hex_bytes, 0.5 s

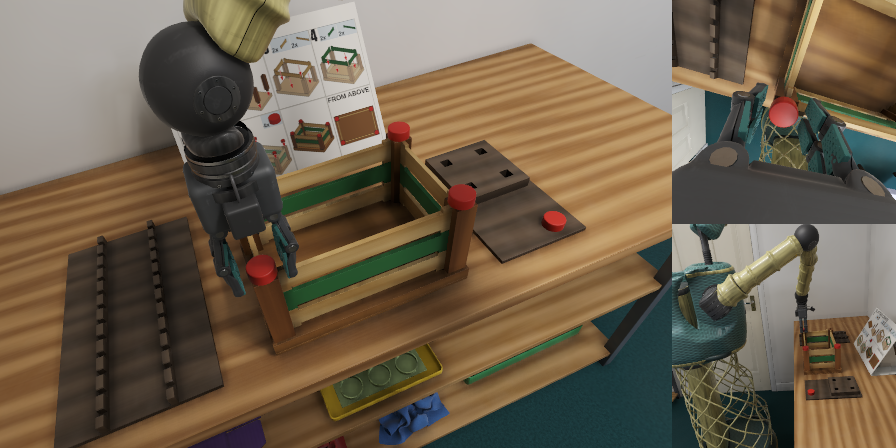R -126 382 322, -1 100 0, 93 0 37, 52. Base. Camera 1361, -6 71 70, 100 9 0

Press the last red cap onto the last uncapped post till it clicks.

7FE8856B980080080089F800800800
